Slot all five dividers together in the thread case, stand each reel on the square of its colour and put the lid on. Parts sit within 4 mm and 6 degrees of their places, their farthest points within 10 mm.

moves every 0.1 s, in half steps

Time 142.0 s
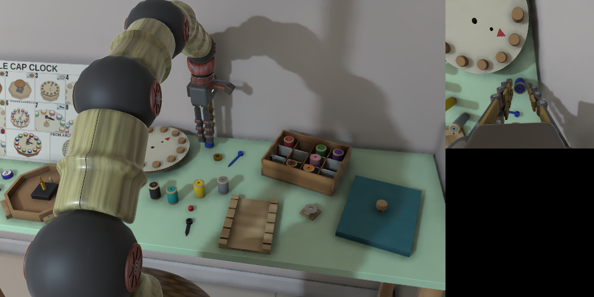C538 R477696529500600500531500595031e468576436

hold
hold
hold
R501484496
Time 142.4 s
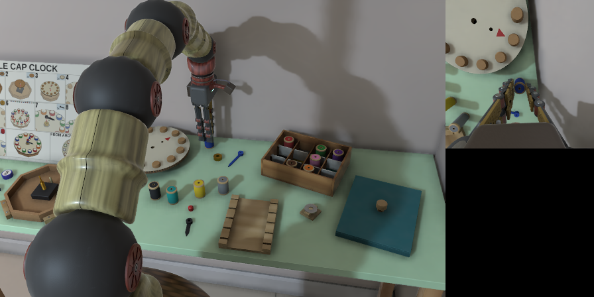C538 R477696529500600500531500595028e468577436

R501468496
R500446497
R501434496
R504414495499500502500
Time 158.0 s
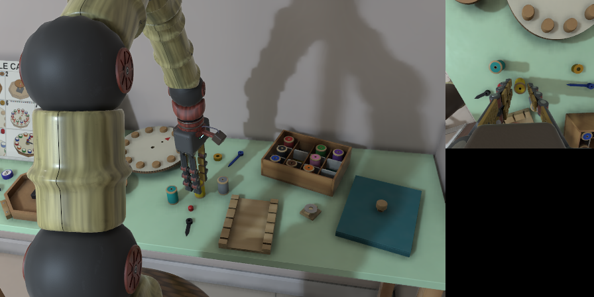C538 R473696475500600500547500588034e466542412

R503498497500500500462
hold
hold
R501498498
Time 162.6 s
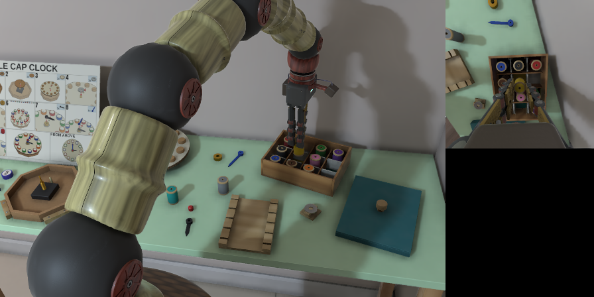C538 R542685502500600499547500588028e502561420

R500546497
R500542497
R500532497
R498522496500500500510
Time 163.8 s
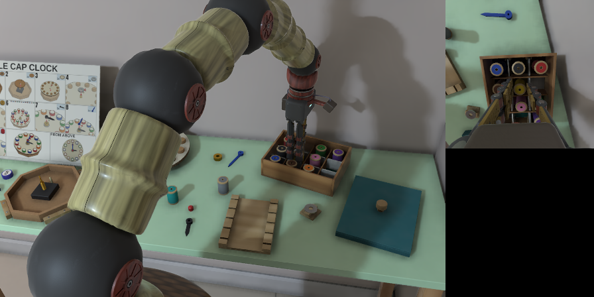C538 R542695502500600499547500588033e503568422

hold
hold
R500486497
R500476497
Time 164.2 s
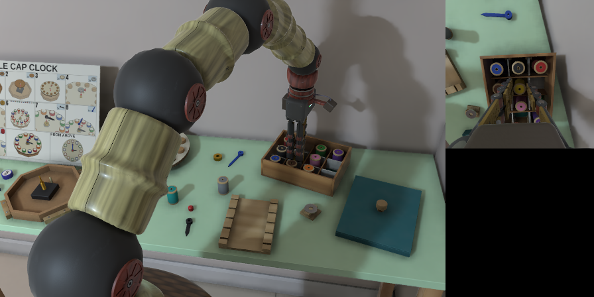C538 R542694502500600499547500588033e503568422

R500468497
R495466496500500500510
R487460494
R472460487
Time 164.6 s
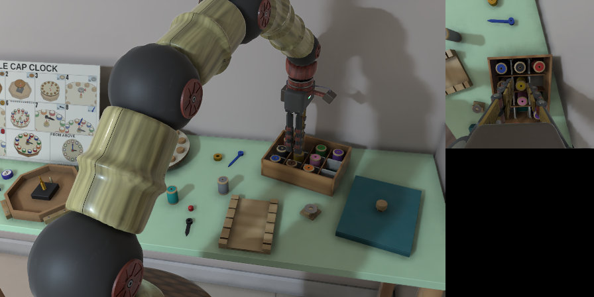C538 R540687501500600500547500588036e502563420

R446470474
R422486462
R411496458
R409502456
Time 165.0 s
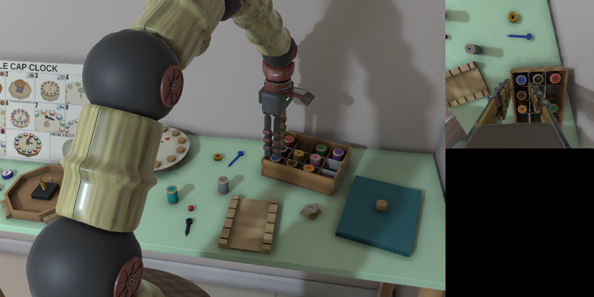C538 R524684494501600500547500588043e494552416

R409506456
R409506456
R409504456
R412504456
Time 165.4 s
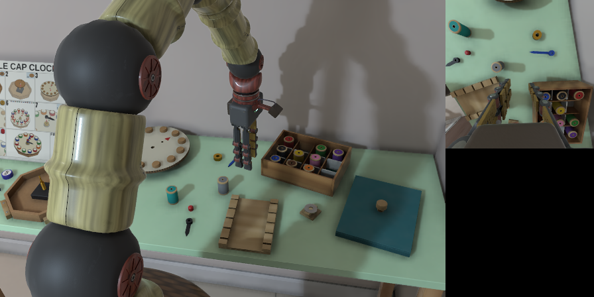C538 R507686486501600500547500588043e483544413

R418504458
R428502465
R448502473500500503500
R466500482
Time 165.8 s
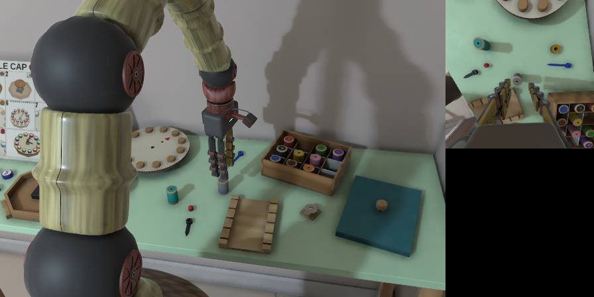C538 R490687478500600500547500588043e476539410

R483498489
hold
R501496498500500500500
hold
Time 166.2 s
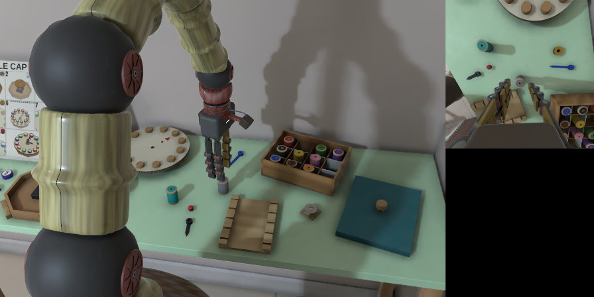C538 R489688478500600500547500588043e475539410

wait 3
R503496497
hold
R503496497
hold
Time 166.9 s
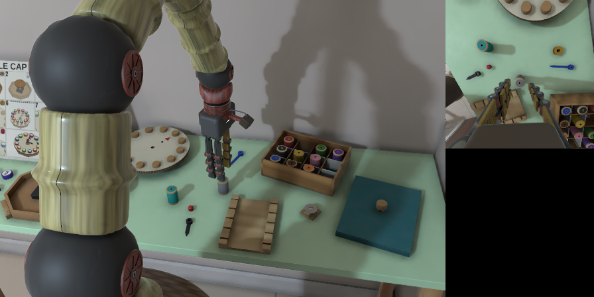C538 R489687477500600500547500588043e475539409

hold
hold
R500510497
R500526497
R500536497
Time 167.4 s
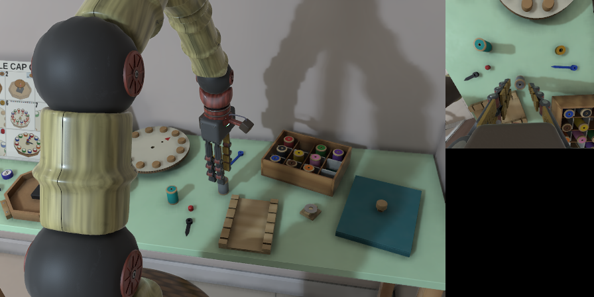C538 R489691477500600500547500588043e475541411

R501534498500500500460
R503524497500500500460
R503510497502500501460
hold
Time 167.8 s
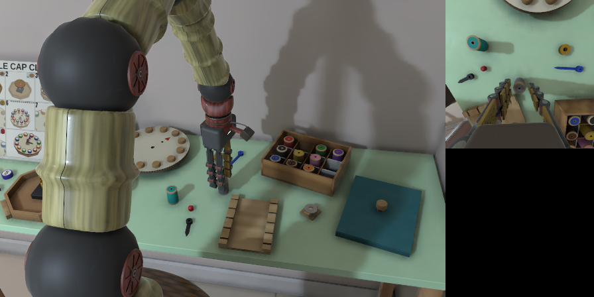C538 R489696477500600500547500588040e476544413

hold
R500496497500500500463
hold
hold
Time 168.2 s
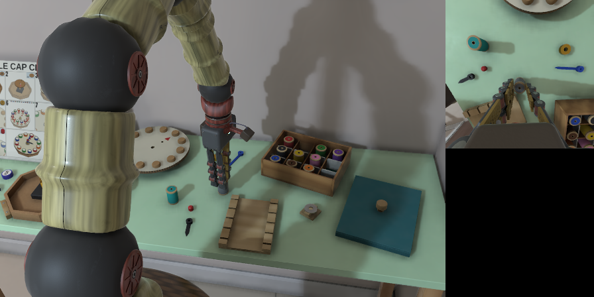C538 R489696477500600500547500588028e476544413

hold
R501484498
R501468498
R501452498
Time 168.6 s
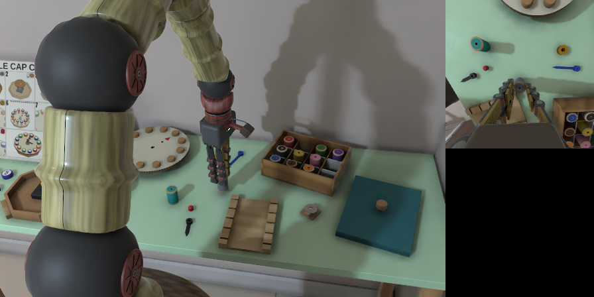C538 R489692477500600500547500588028e475542412

R503440497
R514426499
R533420501497500500500
R563436502494500501500
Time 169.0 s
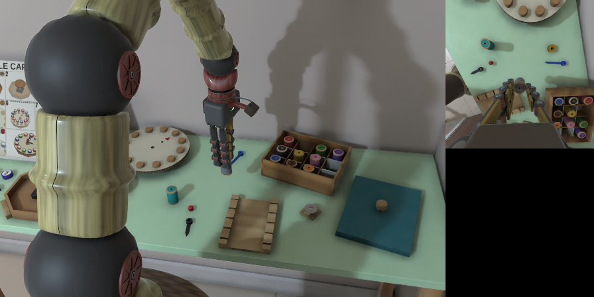C538 R493677478500600499547501588028e476534406

R588464503493500502500
R600488504492500504500
R603500504492500504500
R601504503492500501500
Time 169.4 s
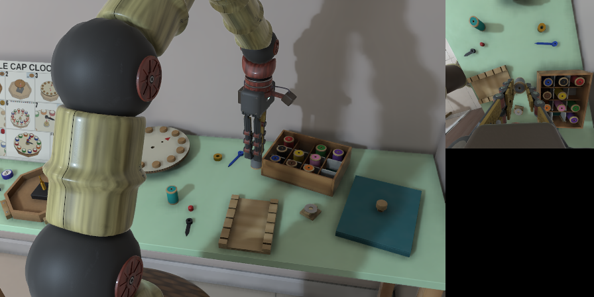C538 R515676479497600493546508588028e486538408

R601502503493500499500
R601502503494500501500
R601502503494500501500
R601504503492500501500
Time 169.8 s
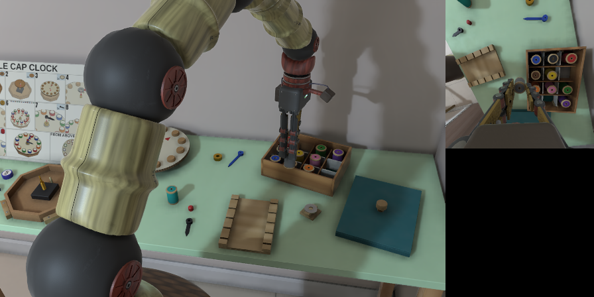C538 R537677480495599487546513588028e499547411

R601504503492500501500
R593504504494500501500
R581502502494500501500
R561500501
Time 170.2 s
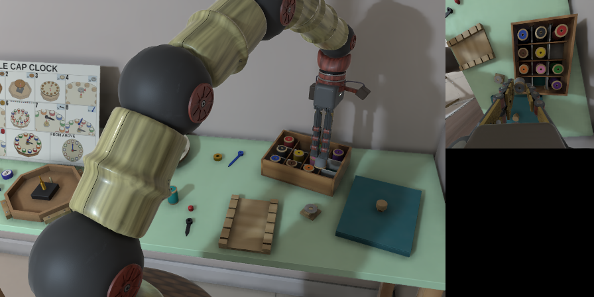C538 R556678481494598482546519587028e510559414

R538498500498500499500
R516496500
hold
R498496499
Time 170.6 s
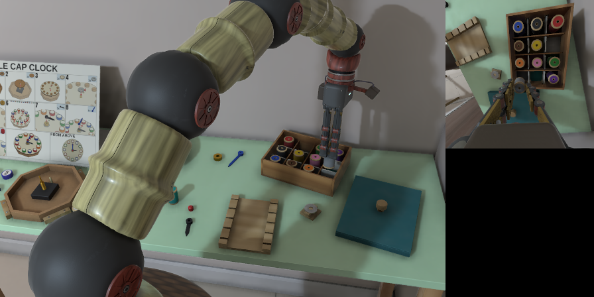C538 R560678482494598481546519587028e513562415

hold
hold
hold
R494496498
R493496499
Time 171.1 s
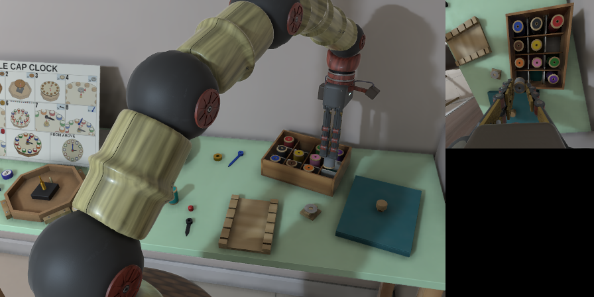C538 R560678482494598481546519587028e513563415

hold
hold
hold
R497508497
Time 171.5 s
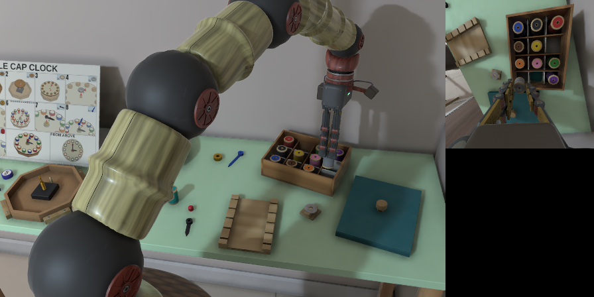C538 R560678482494598482546519587028e513563415

R497520497
R497536497
R498544499
R498548496
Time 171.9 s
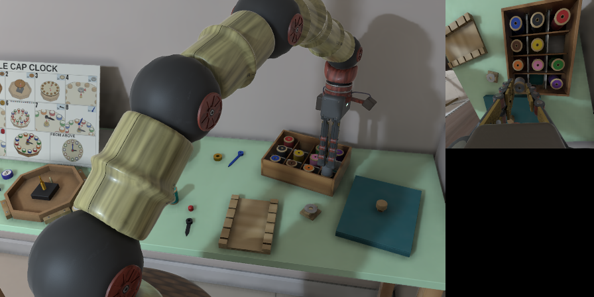C538 R560687482494598481546520587028e514567416

R498544499
R497534497
R497520497500500500510
R497506497500500500506
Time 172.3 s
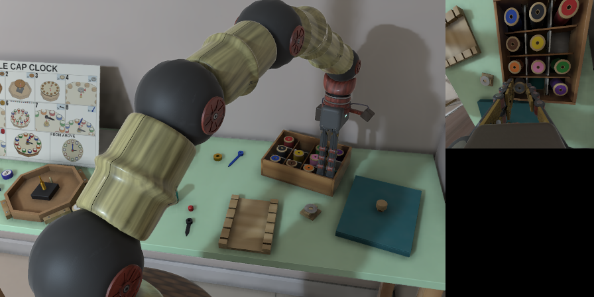C538 R560694482494598481546520586028e515573418

R497500497
hold
hold
hold
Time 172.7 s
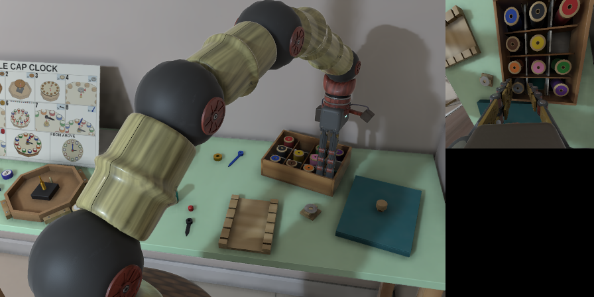C538 R560695482494598481546520586034e515573418

hold
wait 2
R498488499
R498478499
R498468499
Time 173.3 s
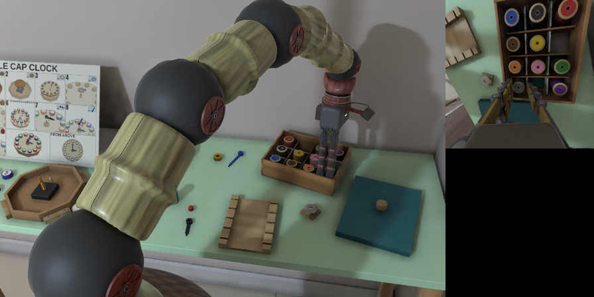C538 R560693482494598481546519587034e514572417

R495464496500500500509
R481460495
R461458494501500498500
R428468490504502498500
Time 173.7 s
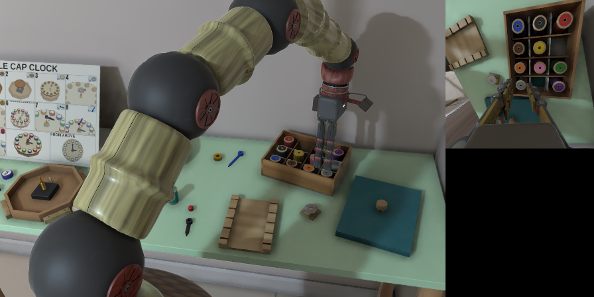C538 R556685481494598482546519587036e511564416

R399482487505502497500
R388494486504502498500
R385500486504502498500
R386502487506504499500
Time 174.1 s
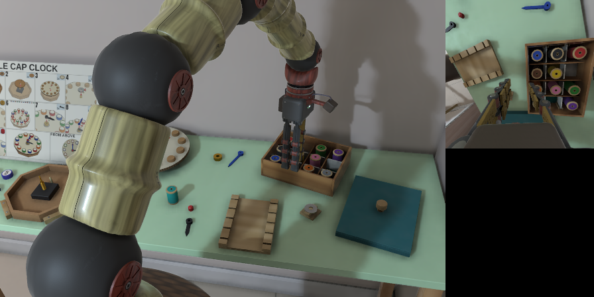C538 R537684479496599485548515587043e499551413

R386502487506504499500
R388502486506502499500
R386502484506502499500
R386500484506502499500
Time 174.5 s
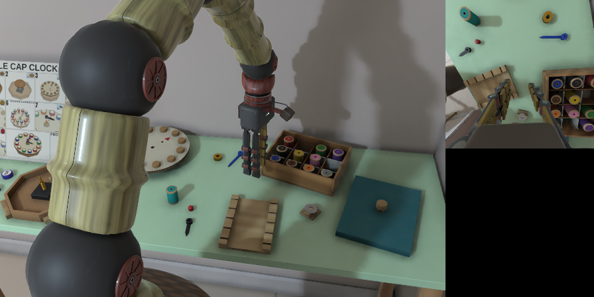C538 R512685476497599490550510586043e486542411

R388500486506502499500
R389502487506504499500
R388502486506504499500
R388502486506502499500
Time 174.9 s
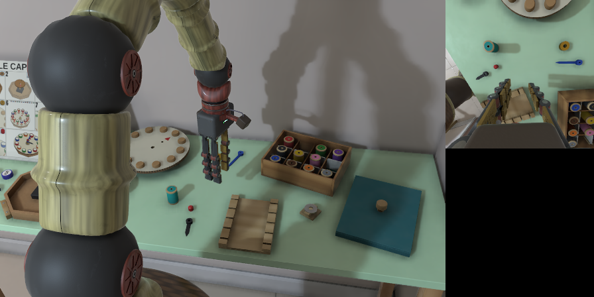C538 R484686473499600495552505585043e472537409

R391502485506502499500
R398500486504502501500
R408500486504502501500
R428500490504502501500
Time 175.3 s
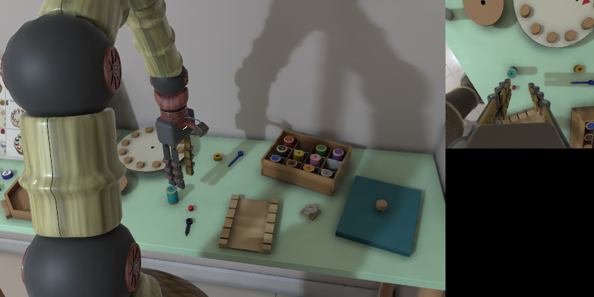C538 R462687470501600499554501584043e460534407

R449500492
R477496497502500501500
hold
hold
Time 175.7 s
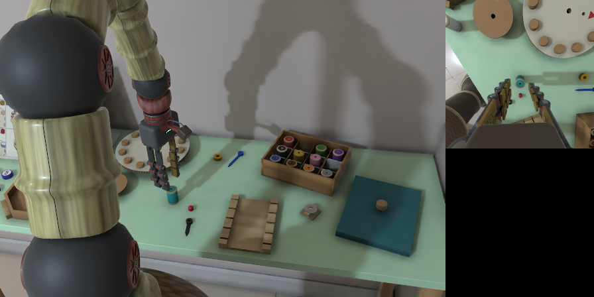C538 R455687470501600500554500584043e456534406

R503498497
hold
hold
R503496497
hold
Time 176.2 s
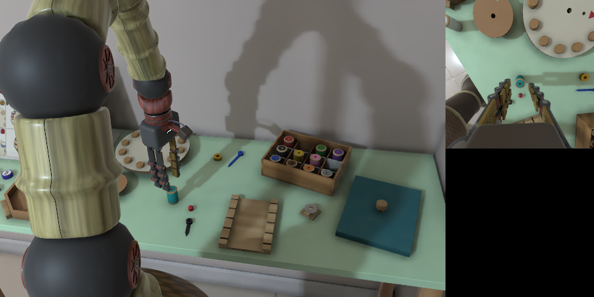C538 R455687470500600500554500584043e456534406

hold
R503498497
hold
hold
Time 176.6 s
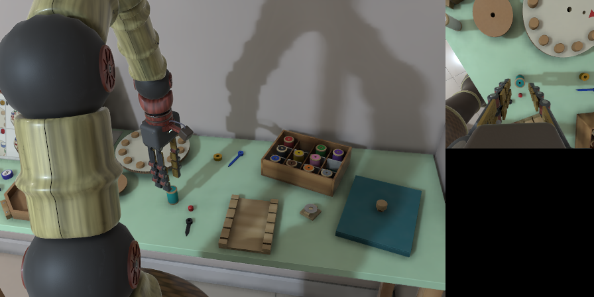C538 R455688469500600500554500584043e456534406

R501510498
R500524497
R500534497
R500532500502500501460
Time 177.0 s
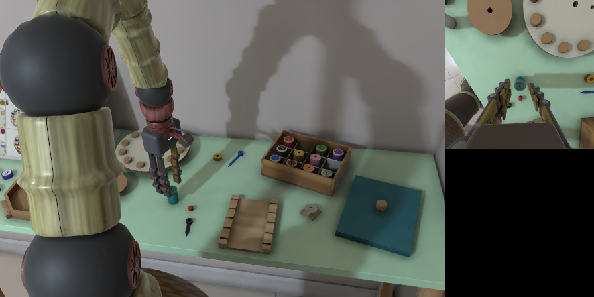C538 R455693469500600500554500584043e456537409

R501524498502500501460
R503510497502500501460
hold
R501498496
